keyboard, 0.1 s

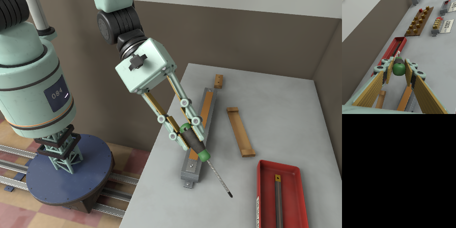R 45 426 380, 53 53 -66, -78 61 -15, 32. Camera 600, 0 68 73, 100 1 0

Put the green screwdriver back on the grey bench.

> a9 f9 s8 k5 q2 j2 x32
